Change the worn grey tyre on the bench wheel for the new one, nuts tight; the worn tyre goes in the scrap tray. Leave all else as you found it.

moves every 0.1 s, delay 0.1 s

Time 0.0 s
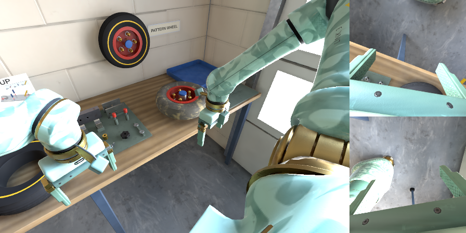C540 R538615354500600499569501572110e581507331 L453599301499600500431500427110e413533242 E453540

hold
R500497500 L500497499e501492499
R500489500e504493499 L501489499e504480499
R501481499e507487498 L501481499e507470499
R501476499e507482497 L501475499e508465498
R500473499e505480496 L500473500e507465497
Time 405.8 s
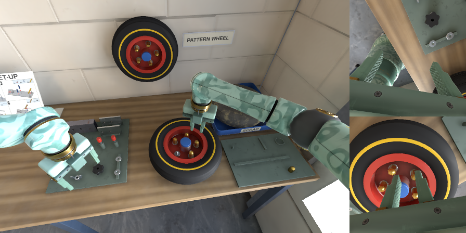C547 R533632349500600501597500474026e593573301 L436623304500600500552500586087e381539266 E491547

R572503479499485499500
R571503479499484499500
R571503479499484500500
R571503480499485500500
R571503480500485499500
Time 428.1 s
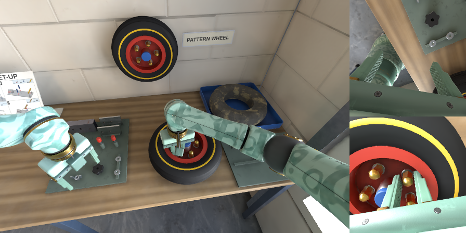C547 R506645334500600500419500442024e570586298 L436623304500600500552500585087e381539266 E491547

R500500500500449500500
R500499500500465500500
R500499500500486500489
R500499499500497500500
R500500499
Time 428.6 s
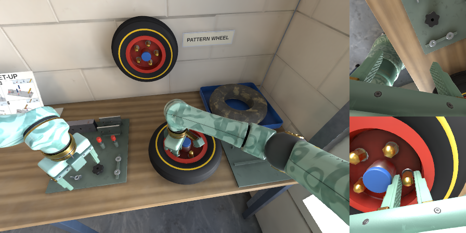C547 R506645334500600500459500409017e570585299 L436623304500600500552500585087e381539266 E491547

hold
R500500499500501500495
R500500499500515500500
R500500499500535500500
R500500499500549500500e498505497
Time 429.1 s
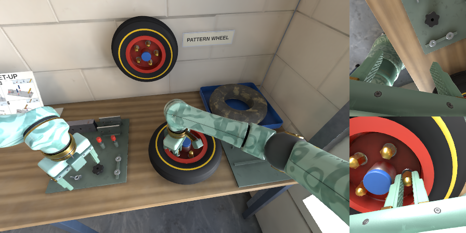C547 R506645334500600500429500429017e570586299 L436623304500600500552500585087e381539266 E491547

R500500499500556500500
R500500499501558501500
R500500499501559501500
R500500499500559500500
R501500499500558500500
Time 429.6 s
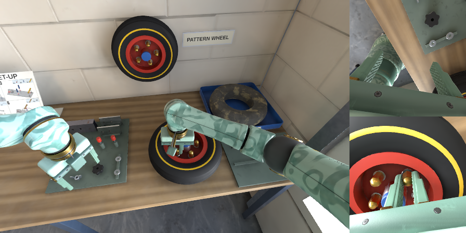C547 R506645334500600500402500521017e569587298 L436622304500600500552500585087e381539266 E491547

R501500499500558500500
R501500499500559500500
R501500499500559500500e498504496
R501500499500559500500
R501500499500558500500
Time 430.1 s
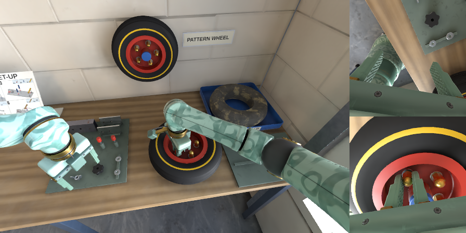C547 R506645334500600500487500599017e568589296 L436623304500600500552500585087e381539266 E491547

R501500499500558500500
R501500499501559500500
R501500498501559500500
R501500498501559500500
R501500498500559500500e498506494
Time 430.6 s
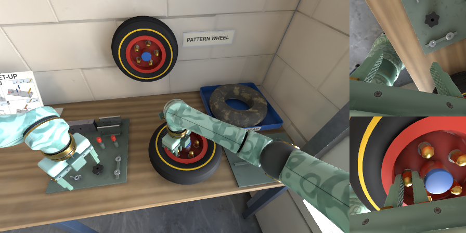C547 R506645334500600500584500554017e567590295 L436623304500600500552500585087e381539266 E491547

R501500498500559500500
R501500498500558500500
R501500498501558500500
R501500498501558500500
R501500498500556501500
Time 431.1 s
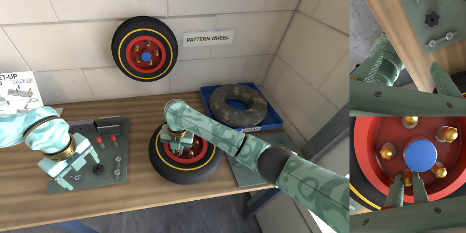C547 R506645334500600500586500449017e566593293 L436623304500600500552500585087e381539266 E491547

R501501498500552501500
R500500498500535500500
R500500498500514500500
hold
hold
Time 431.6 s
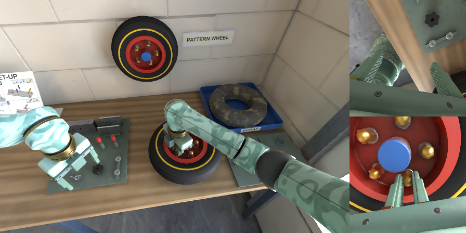C547 R506645334500600500557500418017e565594292 L436623304500600500552500585087e381539266 E491547

R500499499500500500500
hold
hold
hold
R500499499500500500500
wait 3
R500499499500500500510
R500499499500500500507
R500500500500498500500
R501500500500482500500
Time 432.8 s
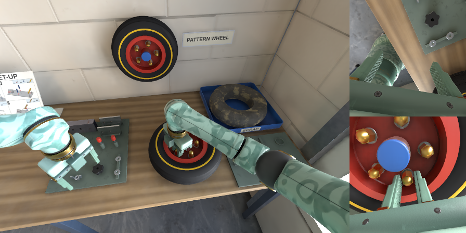C547 R506645334500600500558500418024e565594292 L436623304500600500552500585087e381539266 E491547

R501500499500462500500
R500500499500450500500
R500500499500444500500
R500499500500442500500
R500499500500441499500
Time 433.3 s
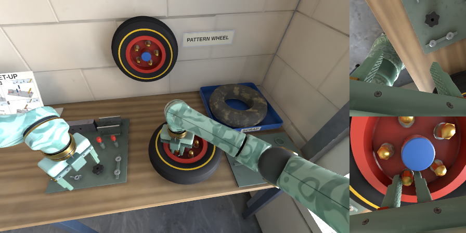C547 R506645334499600500600501497024e567592294 L436623304500600500552500585087e381539266 E491547

R501500500500441499500
R501500500499442500500
R500500499499442500500
R500499499500441500500
R500499500500441500500
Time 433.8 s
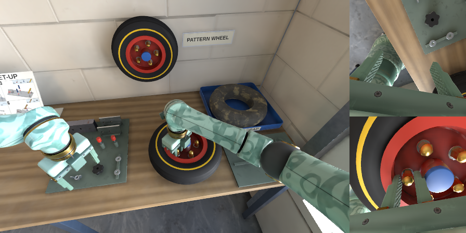C547 R506645334500600500546500589024e568590296 L436623304500600500552500585087e381539266 E491547

R500499500500441500500
R500500500500442500500
R500500499500442500500
R500499500500441499500
R500499500500441499500
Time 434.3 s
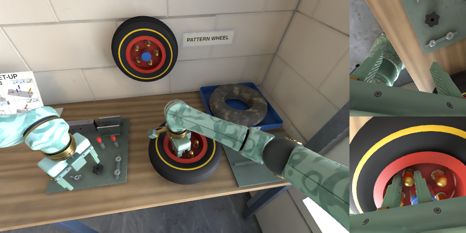C547 R506645334500600500431500573024e569588297 L436623304500600500552500585087e381539266 E491547

R500500500500441500500e500500500
R501500500499441500500
R500499499499442500500
R500499499500442500500
R500500500500441500500
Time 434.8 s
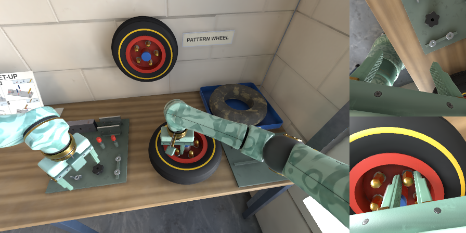C547 R506645334500600500405500470024e569587298 L436623304500600500552500586087e381539266 E491547

R500500500500442500500
R500499500500445500500
R500499500500449500500
R500500499500467500500
R500500499500487500489
